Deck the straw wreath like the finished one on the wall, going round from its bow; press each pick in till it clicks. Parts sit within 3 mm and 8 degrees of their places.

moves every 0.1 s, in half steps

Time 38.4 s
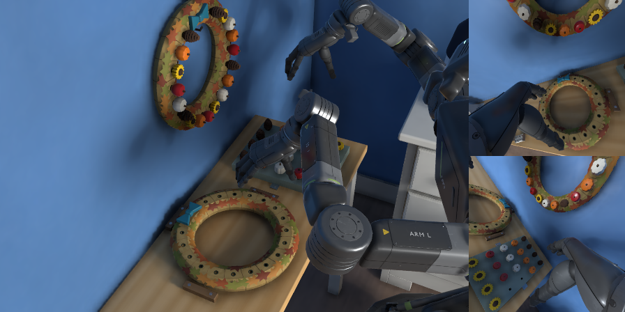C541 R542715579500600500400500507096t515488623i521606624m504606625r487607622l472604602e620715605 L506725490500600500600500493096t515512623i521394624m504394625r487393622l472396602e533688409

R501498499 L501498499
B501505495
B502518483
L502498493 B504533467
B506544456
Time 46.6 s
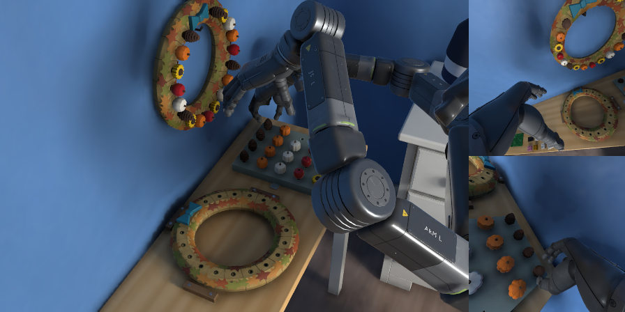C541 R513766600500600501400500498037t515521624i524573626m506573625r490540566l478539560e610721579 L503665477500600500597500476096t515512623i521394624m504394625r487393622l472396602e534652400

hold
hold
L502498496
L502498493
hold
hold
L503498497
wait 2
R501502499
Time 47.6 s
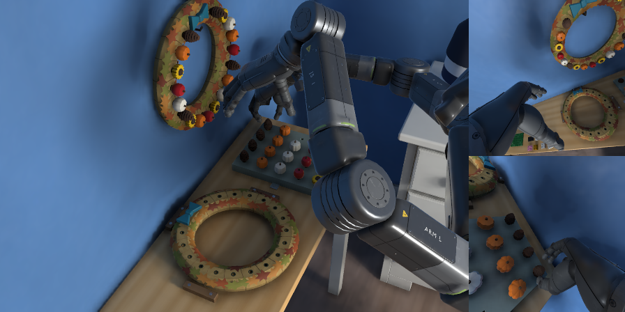C541 R513766600500600501400500498037t515521624i524573626m506573625r490540566l478539560e610721579 L503665476500600500597500476096t515512623i521394624m504394625r487393622l472396602e534652399

R501508499
R501518499
R503524497499500501500t500503500i500497500m500498500
R503522497t500506500i500494500m500496500
R501514499500500500500m500496500
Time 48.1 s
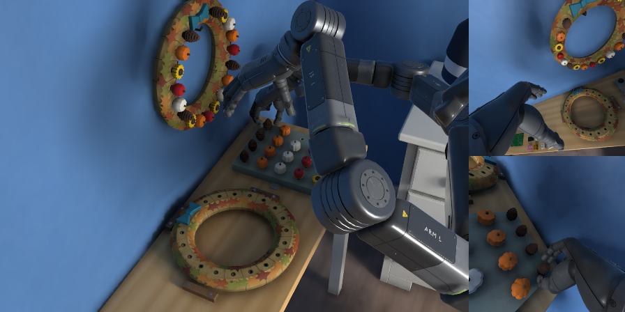C541 R513771600500600500400500498030t515525624i524569626m506570625r490540566l478539560e611723579 L503665476500600500597500476096t515512623i521394624m504394625r487393622l472396602e534652399

R501504499t500505500i500494500m500496500
R501500499t500504500i500494500m500496500
Rt500504500i500497500m500496500
R500496497t500499500i500500499m500495500
R502486496t500505499i499495499m500498500
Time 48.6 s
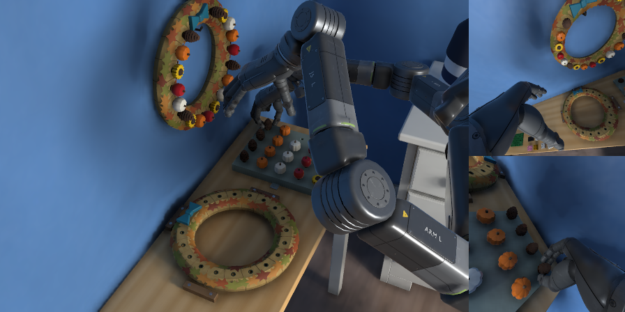C541 R513772600500600500400500498025t515526625i524565625m506566626r490540566l478539560e610723578 L503665476500600500597500476096t515512623i521394624m504394625r487393622l472396602e534652399

R502472496t501517495i499490497m500494497r500500498l501500498
R500448494500502500500t503527490i498486496m500491495r500500497
R498432489500504500500t503522493i499490497m500492496l501500497
R495432470500508500500i498489497r500500497l501500497
R487442450500510500500m500490497r500500497
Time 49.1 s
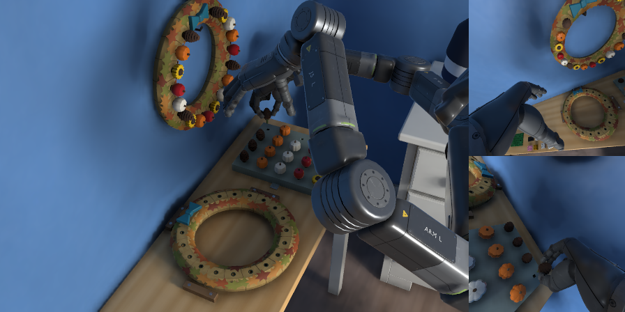C541 R512758596500600500400500502021t515529624i524564626m506566625r490540562l479539556e611720579 L503665476500600500597500476096t515512623i521394624m504394625r487393622l472396602e534652399

R480460427500510500500r500500497l500500498
R475476409500512500500t503522493i498487496m500489496r500500497l500500498
R472488399500512500500t503525491i497486495m499488495l500500498
R470496398500512500500t503527490i497485495m499487495r500501497l500501498
R466502399500514500500l500501498e458510489
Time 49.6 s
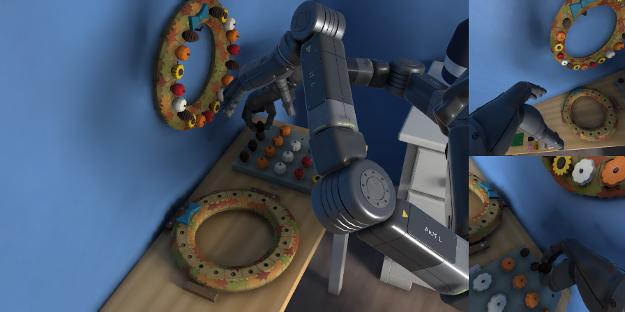C541 R506754574500600500401500512020t515529624i524563626m506566625r491540559l479540553e606720578 L503665476500600500597500476096t515512623i521394624m504394625r487393622l472396602e534652399

R462504400500514500500e448510484
R456502403500514500500r499501498l500501499
R450502405500514500500
R443502409500514500500
R440502415500512500500
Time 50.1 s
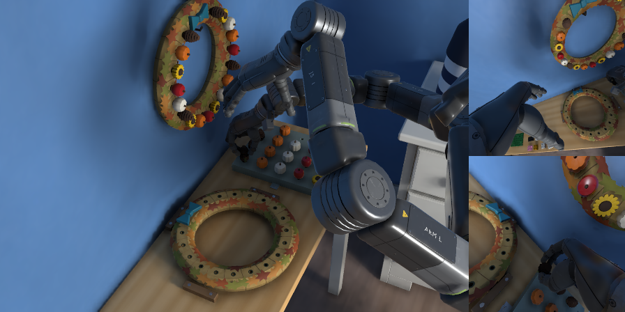C541 R492756547500600500403500526020t515529624i524563626m506565625r490542556l478541552e589724571 L503665476500600500597500476096t515512623i521394624m504394625r487393622l472396602e534652399

R435502419500512500500r500502499l500501499
R431502423500514500500
R428504422500514500500
R428506425501512501500e420494432
R434510433501512501500
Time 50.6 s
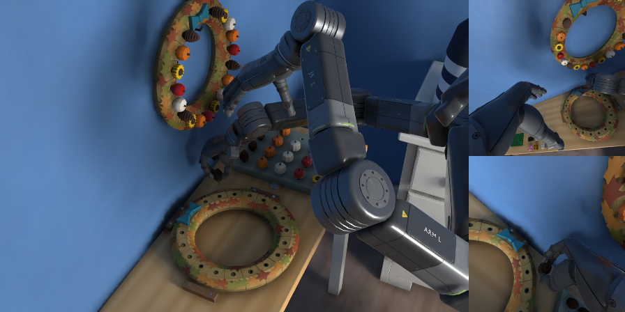C541 R475758529501600500407501536020t515529624i524563626m506565625r490543556l478542551e567726554 L503665476500600500597500476096t515512623i521394624m504394625r487393622l472396602e535652399

R444510443501510501500
R464512460 L503496497
R481514479501502501500
hold
R501502499
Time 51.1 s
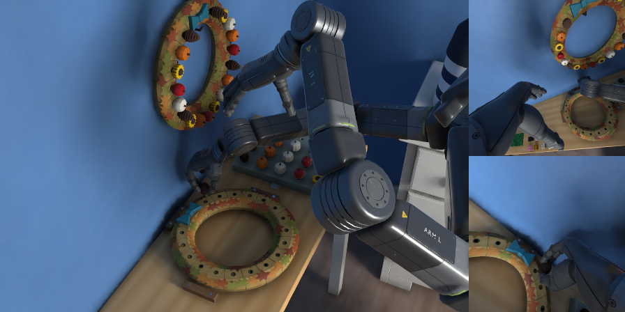C541 R466761520500600500408500540020t515529624i524563626m506565625r490543556l478542551e559726544 L503665476500600500597500476096t515512623i521394624m504394625r487393622l472396602e535652399

hold
hold
hold
R497500497
R496504496
R496508496
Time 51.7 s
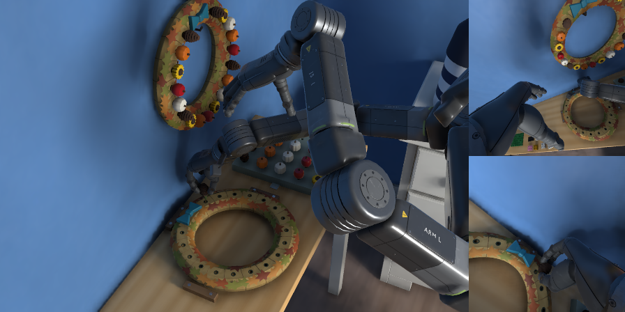C541 R465762519500600500408500540020t515529624i524563626m506565625r490543556l478542551e559726544 L503665476500600500597500476096t515512623i521394624m504394625r487393622l472396602e535652399

R499508499
R500508497
R503508497i498484494
R503510497
R501510499
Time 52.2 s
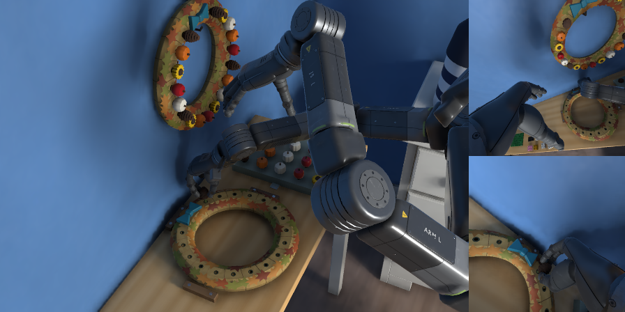C541 R465765519500600500408500540020t515529624i525562625m506565625r490543556l478542551e559728543 L503665476500600500597500476096t515512623i521394624m504394625r487393622l472396602e535652399

R501510499
R501510499
R501508499
R501508499
R501508499
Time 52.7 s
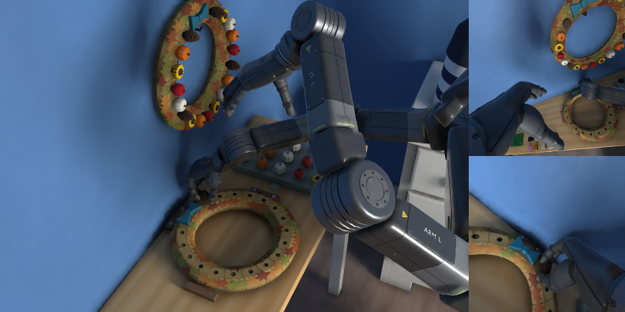C541 R465768520500600500408500540020t515529624i525562625m506565625r490543556l478542551e559729543 L503665476500600500597500476096t515512623i521394624m504394625r487393622l472396602e535652399

R500508497
R500512497
R501516499
R501520499
R500500500500500500500
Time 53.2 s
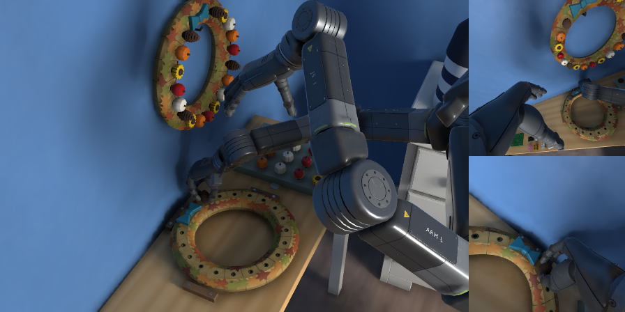C541 R465769519499600501408499540019t514529624i525561625m506565624r490543556l478542551e559730543 L503665476500600500597500476096t515512623i521394624m504394625r487393622l472396602e534652400

R501498499
hold
hold
hold
hold
Rt505527490i497487495
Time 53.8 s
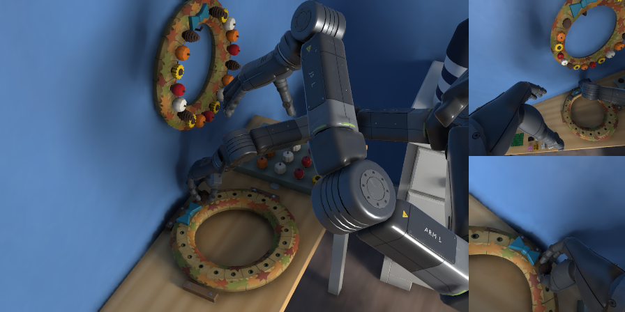C541 R465769519499600501408499540019t514529624i525561625m506565625r490543556l478542551e559730543 L503665476500600500597500476096t515512623i521394624m504394625r487393622l472396602e535652400

R500500497499500499500t502513497i498494498m500494498
Rt500499500i500501500m500500501
Rm500501500
Rt500499500i500502500m500502500
Rt500499500i500502500m500502500
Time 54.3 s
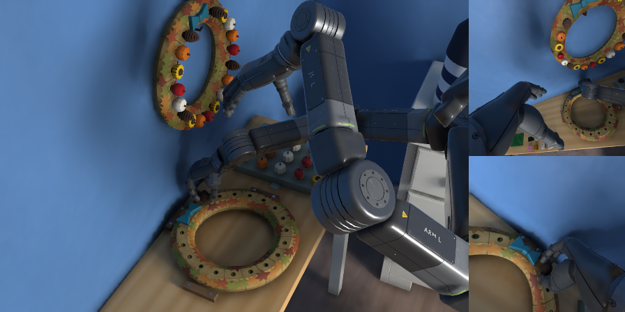C541 R465769519500600500408500540024t514526624i525563625m506567625r490543556l478542551e559730543 L503665476500600500597500476096t515512623i521394624m504394625r487393622l472396602e535652399

Rt500498500i500503500m500503500
Rt500498500
Ri500502500m500501500
Rt501499500i499503500m500499500r500499502l500499501
Rt501500500r500498506l501498505
R501490499t501496500i499506500m501504500r500498504l500498504
R501478499r500498507l501498506
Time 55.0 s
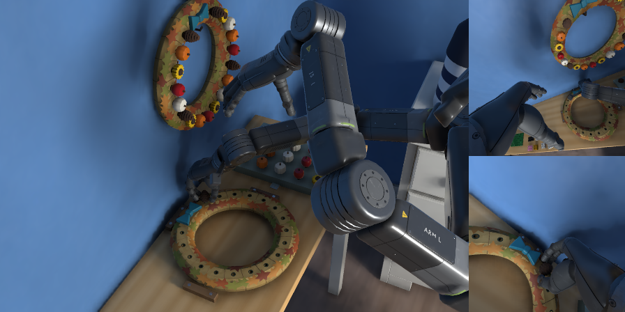C541 R465769519500600500408500540030t515524624i524568625m506569625r490541560l478540554e559730543 L503665476500600500597500476096t515512623i521394624m504394625r487393622l472396602e535652399

R507468502t500497500
R517464507t501500500m500501500r500499505l501499504
R537470518500498500500t500497500i500504500m500503500r500500502
R562480530500494500500l500500501
R583490541500492500500m500502500
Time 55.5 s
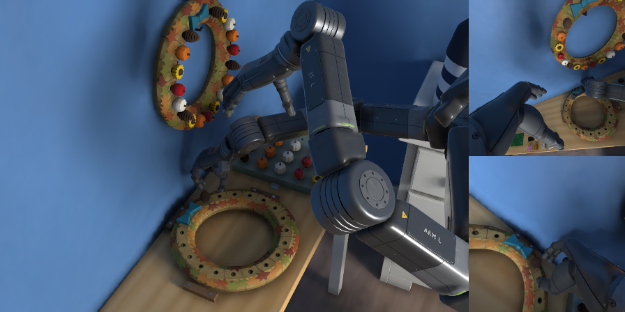C541 R470762522500600500408500539039t515520624i524574625m506574625r490540566l479539559e564728550 L503665476500600500597500476096t515512623i521394624m504394625r487393622l472396602e535652399

R592494546500490500500
R597498548499490499500e587500573
R597498548499490499500
R599500548500490500500
R598502546500490500500
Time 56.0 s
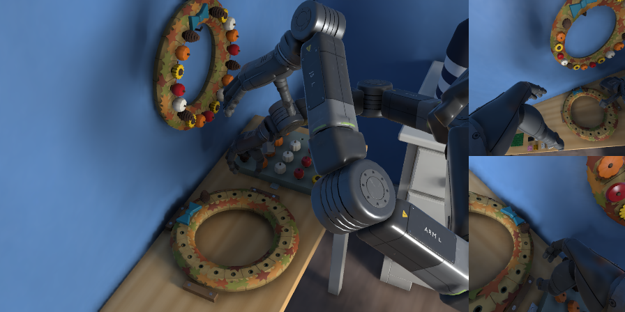C541 R494761535499600500405499531042t515518624i524576625m506575625r490540566l478539559e587729569 L503665476500600500597500476096t515512623i521394624m504394625r487393622l472396602e535652399

R597500548500490497500
R597500548500490497500
R597500548499490499500
R598500546499490499500
R597500548500490500500
